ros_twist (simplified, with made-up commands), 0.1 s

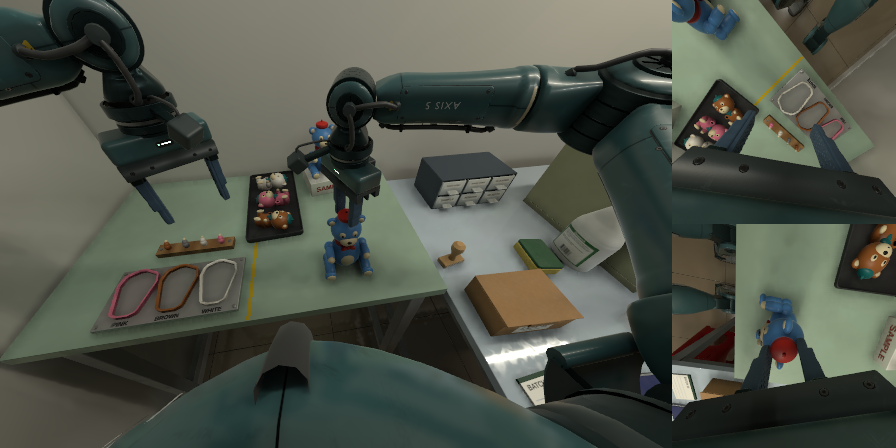R 429 -89 151, 2 0 -100, 92 40 2, 35. L 419 162 222, -1 0 -100, -55 84 0, 77. Base. Camera 107 -13 452, 70 -12 -71, -17 -99 0

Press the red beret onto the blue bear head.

right_twist: {linear: {x: -0.002, y: 0.001, z: 0.070}, angular: {x: 0.00, y: 0.00, z: 0.00}}
right_gripper: {position: 0.000}
left_twist: {linear: {x: 0.000, y: 0.000, z: 0.000}, angular: {x: 0.00, y: 0.00, z: 0.00}}
left_gripper: {position: 0.077}
cmd_vel: {linear: {x: 0.000, y: 0.000}, angular: {z: 0.00}}
